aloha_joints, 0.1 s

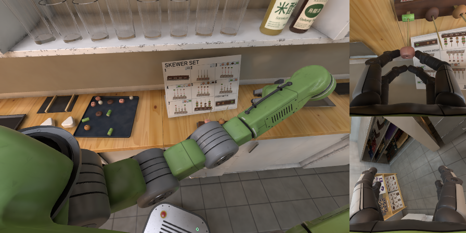R joints 47 -21 62 79 87 126 -10, 215 -616 100, -44 -61 -66, -1 74 -67, 126, tips 18 -74 147, 18 74 147, -18 74 147, -18 -74 147. L joints -44 51 31 32 113 115 102, 650 -185 208, 56 13 -82, -23 97 0, 27, tips 18 21 146, 18 -22 147, -18 -7 142, -18 8 142. Torso joints 674. Base. Head 19 52. Camera 104 22 663, 58 21 -79, 33 -94 0
[-0.770, 0.896, 0.549, 0.561, 1.973, 2.001, 1.777, 0.21, 0.018, 0.021, 0.146, 0.018, -0.022, 0.147, -0.018, -0.007, 0.142, -0.018, 0.008, 0.142, 0.826, -0.374, 1.083, 1.375, 1.512, 2.204, -0.178, 1.00, 0.018, -0.074, 0.147, 0.018, 0.074, 0.147, -0.018, 0.074, 0.147, -0.018, -0.074, 0.147, 0.674, 0.000, 0.000, 0.000, 0.340, 0.912]

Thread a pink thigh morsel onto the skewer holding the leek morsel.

[-0.770, 0.891, 0.547, 0.566, 1.976, 1.997, 1.781, 0.09, 0.018, 0.011, 0.143, 0.018, -0.007, 0.142, -0.018, -0.007, 0.142, -0.018, 0.007, 0.142, 0.826, -0.374, 1.083, 1.375, 1.511, 2.204, -0.178, 1.00, 0.018, -0.074, 0.147, 0.018, 0.074, 0.147, -0.018, 0.074, 0.147, -0.018, -0.074, 0.147, 0.674, 0.000, 0.000, 0.000, 0.342, 0.912]
